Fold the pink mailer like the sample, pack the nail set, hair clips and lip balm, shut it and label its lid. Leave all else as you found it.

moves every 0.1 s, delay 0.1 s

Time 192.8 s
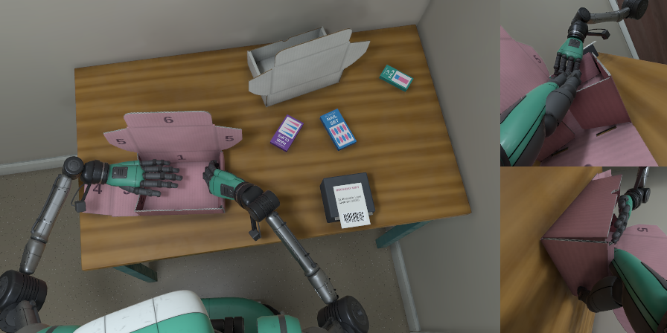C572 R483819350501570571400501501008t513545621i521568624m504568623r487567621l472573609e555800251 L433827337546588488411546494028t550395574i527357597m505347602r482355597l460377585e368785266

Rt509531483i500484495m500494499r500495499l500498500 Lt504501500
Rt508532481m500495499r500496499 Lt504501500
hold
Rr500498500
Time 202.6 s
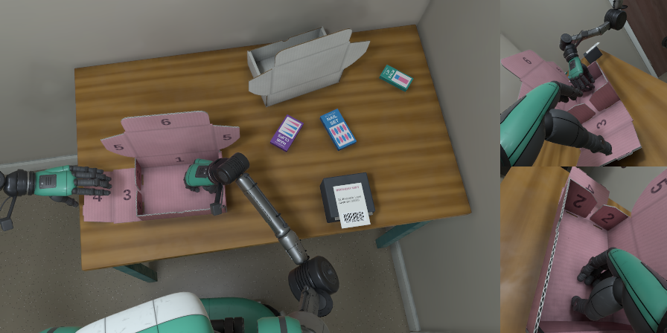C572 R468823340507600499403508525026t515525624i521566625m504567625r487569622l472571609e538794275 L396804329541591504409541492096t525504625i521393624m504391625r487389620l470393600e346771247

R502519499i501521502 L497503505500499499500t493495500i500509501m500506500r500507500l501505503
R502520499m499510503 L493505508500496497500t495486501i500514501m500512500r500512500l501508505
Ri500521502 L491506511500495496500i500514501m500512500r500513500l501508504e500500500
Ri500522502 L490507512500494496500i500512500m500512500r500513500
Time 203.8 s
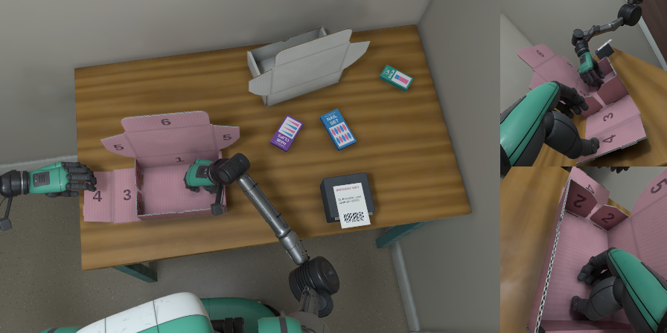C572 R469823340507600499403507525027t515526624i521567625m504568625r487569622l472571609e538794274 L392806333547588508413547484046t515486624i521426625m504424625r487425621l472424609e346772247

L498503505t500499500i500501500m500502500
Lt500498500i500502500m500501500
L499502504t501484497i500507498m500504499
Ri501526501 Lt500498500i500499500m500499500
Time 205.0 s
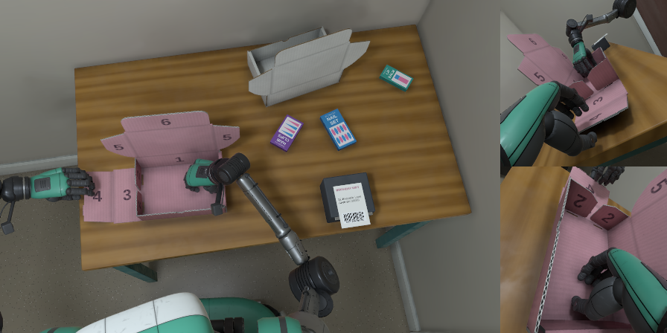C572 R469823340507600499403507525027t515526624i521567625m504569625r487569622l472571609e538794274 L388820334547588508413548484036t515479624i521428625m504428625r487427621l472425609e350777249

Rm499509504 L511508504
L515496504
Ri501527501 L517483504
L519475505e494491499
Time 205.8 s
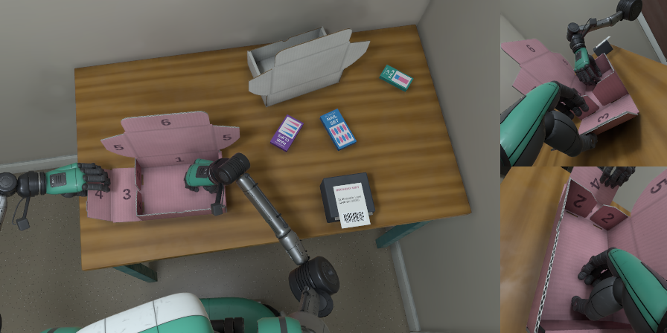C572 R469823340507600499403507525029t515526624i521570625m504568626r487569622l472571609e538794274 L403809335546588508413547484038t515481624i521428625m504428625r487427621l472425609e349774249

R501520499 L535474507t500497500
Ri501520501 L540478507
Ri501519501 L544484507t501496500
Ri502518501m499509503 L545492507500500498500t501496500e510505515
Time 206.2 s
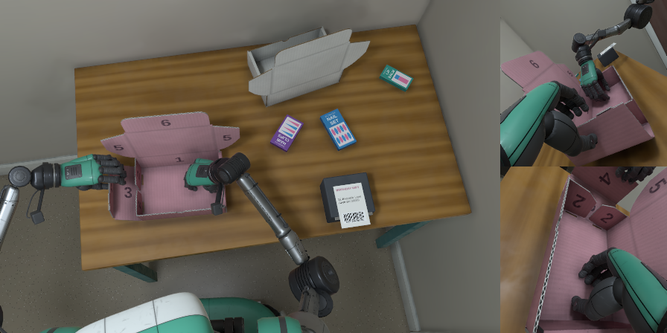C572 R469823341507600499403507525030t515526624i521573626m504569626r487569622l472571609e538794274 L416799336546588508413547484038t515481625i521428625m504428625r487427621l472425609e350774253

Ri502517501 L545500507500500497500
Ri502516501 L540510507500500497500
Ri502515502m499509502 L533518507501500496500
Ri502514502 L522523506501500496500
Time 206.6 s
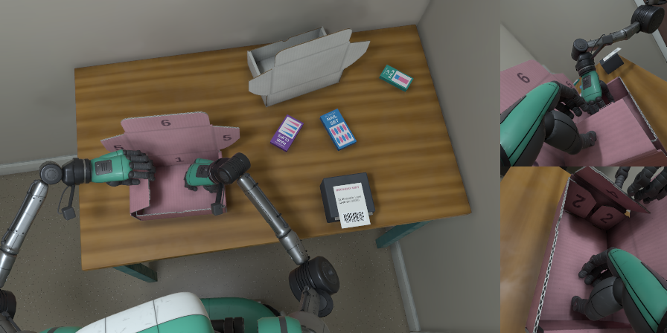C572 R469823341507600499403507525030t515525624i521573626m504569626r487569622l472571609e538794274 L435797338548587508414549485033t515476624i521428625m504428625r487427621l472425609e356778259

Rm499508502 L512523504500500497500t500501500
Ri502513502 L505518503500499498500t500502500
Rm500506502
Ri501512501 L500504502500500499500t499503500
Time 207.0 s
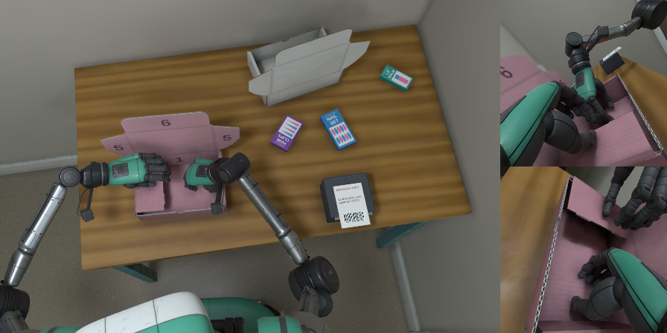C572 R468822341506600499403506525031t515525624i521571626m504571626r487569622l472571609e538794275 L442805338552585509417553485033t516476624i521428625m504428625r487427621l472425609e360783259

Ri501512501m500505501 Lt499504500
Rm500504501
Ri501511501m500504501 Lt500504500
Rm500503501 L499499503t500506500i500498500m500498500r500498500l500498500
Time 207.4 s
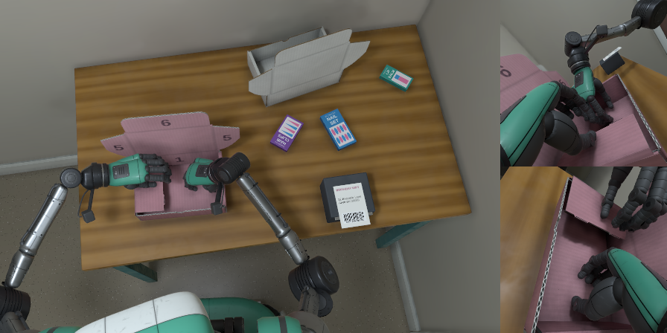C572 R468823341506600499404506525030t515525624i521571626m504571626r487569622l472571609e538794275 L442805338553585509417553485034t515477624i521428625m504428625r487427621l472425609e360783259

Ri501510501 L496482503499500504500t500513500i500492500m500492500r500493500l500493500
Rm500503501 L492463502498500507500t499514500r500493500
Ri500509502m500503501 L481458500498500508500t499512500l500495500e484473506
Rm501502501 L469464499499500507500t499507500e482474500
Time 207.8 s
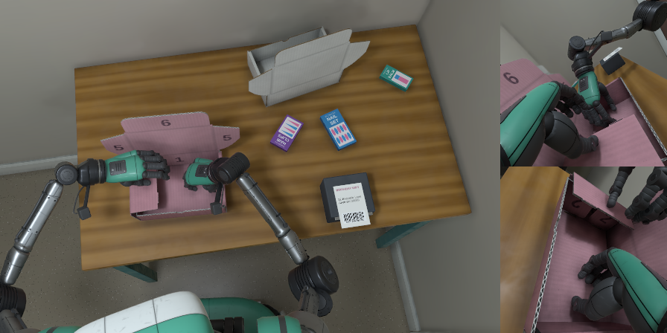C572 R468823341506600499403506525030t515525624i521571625m504570625r487569622l472571609e538794275 L439795338547588508413548484054t515489624i521421625m504421625r487420621l472419609e356776261

L458480498499501505500t500503500e483481492
Ri500508502 L452496499499502503500t501497501e486488488
Rm500501501 L449506500499503502500t501494500e488492487
L449509499499503502500t500494500e490493489
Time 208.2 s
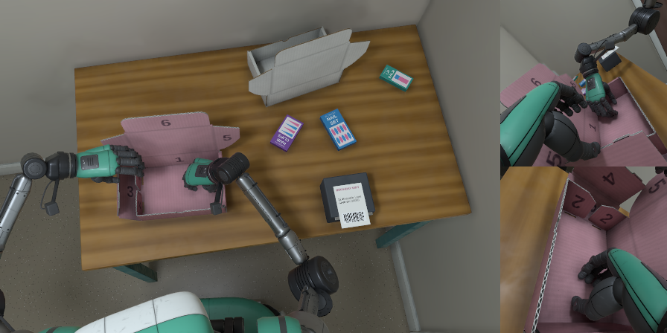C572 R468823341506600499403506525029t515525624i521570625m504570625r487569622l472571609e538794275 L423788337541591507410542485059t515493624i521420625m504420625r487419621l472417609e351770258

Ri501508502 L450511499499503501500t500496500e492494489
Rm500501501 L450512499499502501500e493494491
L451517498e494495491
Ri501508502 L454521498
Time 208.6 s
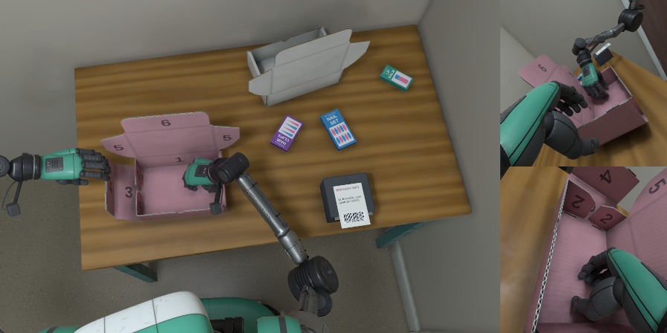C572 R468823341506600499403506525029t515525624i521569625m504570625r487569622l472571609e538794275 L401792336540592505409540488052t515487624i521420625m504420625r487419621l472417609e347768253

Rm499500501 L465531499500501499500
R504521497i501507502 L480542500500501497500
L503539503500500496500
L523528505500500496500
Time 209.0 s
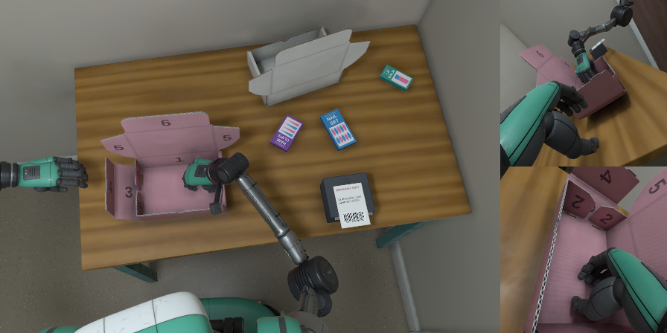C572 R468823341506600499403506525028t515525624i521569625m504569625r487569622l472571609e538794274 L386804334542591505410542489052t515487624i521420625m504420625r487419621l472417609e347770251

L539512506500500495500
L547498507501500494500e506509503
L549488507501500493500
L549486507501500493500
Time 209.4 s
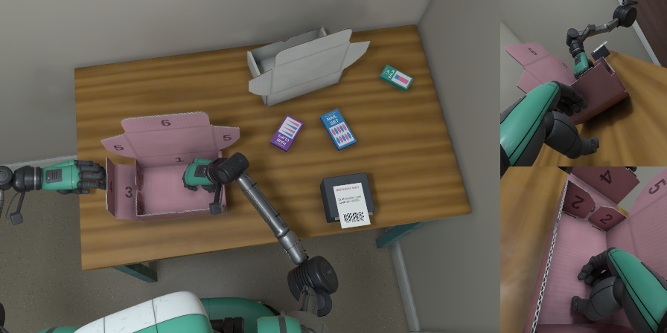C572 R468823341506600499403506525028t515525624i521568625m504568625r487569622l472571609e538795275 L403809336550586506414550489052t515487624i521420625m504420625r487419621l472417609e351776253

L549490507501500494500
Rm500502501 L548496507
Ri502509502 L536504506499499503500
L520509504498499508500i500499500
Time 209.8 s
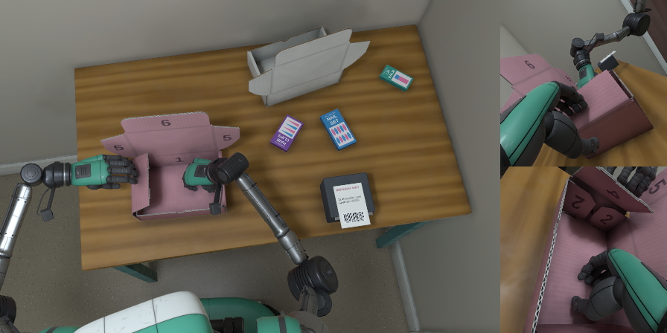C572 R468823341506600499403506525028t515525624i521568625m504568625r487569622l472571609e538795275 L422805338555583507418556490052t515487624i521421625m504420625r487419621l472417609e355780256

L507508503499500507500
hold
R505521497 L500503502
hold
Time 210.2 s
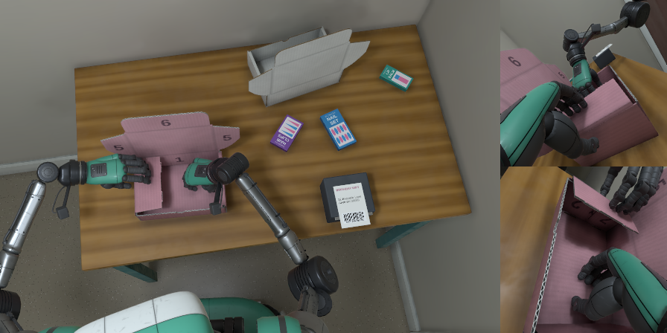C572 R468823341506600499403506525028t515525624i521568625m504568625r487569622l472571609e538795275 L426807338548587506413549489052t515487624i521420625m504420625r487419621l472417609e356780258

Lm500499500
Lt500498500i500502500m500502500r500502500l500502500
L501506501498500507500t500495500i500505500m500505500r500505500l500505500
L501510501498499514500
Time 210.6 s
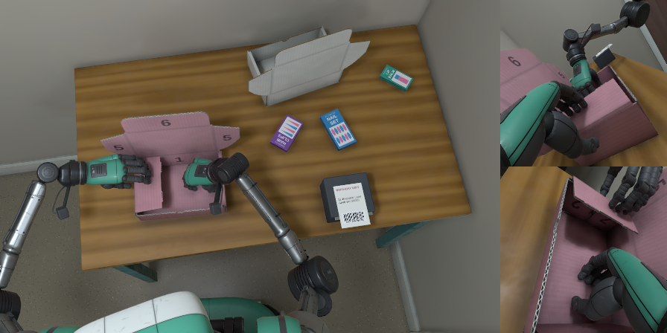C572 R468823341506600499403506525028t515525624i521569625m504568625r487569622l472571609e538795275 L426808338548588506413548489051t515486624i521421625m504420625r487420621l472419609e356780258

L501509504501499515500t500495500i500505500m500505500r500505500l500505500e496488506
Rm500501500 L499508506505501512500t500496500i500505500m501500500r500505500l501505500
L498507508507502511500t500496500i500499500m500499500r500505500l501505500
Ri502507502 L499507508507501510500t500496500i500499500r500505500l500505500
